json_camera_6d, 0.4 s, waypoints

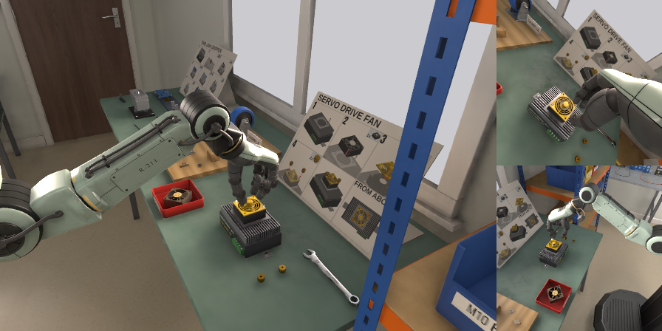R 4 65 781, -1 86 51, 75 -33 57, 24, tips 20 35 149, 31 77 150, 8 77 150, -13 48 79. Camera 592, 0 -86 -50
{"arm": {"position": [0.004, 0.065, 0.781], "rotation": [-0.661, -0.383, 0.645, 0.750, -0.331, 0.572], "gripper": 0.024, "thumb": [0.020, 0.035, 0.149], "index": [0.031, 0.077, 0.150], "middle": [0.008, 0.077, 0.150], "ring": [-0.013, 0.048, 0.079]}}

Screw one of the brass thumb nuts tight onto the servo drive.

{"arm": {"position": [0.019, 0.116, 0.726], "rotation": [-0.934, -0.185, 0.305, 0.357, -0.467, 0.809], "gripper": 0.024, "thumb": [0.020, 0.035, 0.149], "index": [0.031, 0.077, 0.150], "middle": [0.009, 0.077, 0.150], "ring": [-0.013, 0.048, 0.080]}}
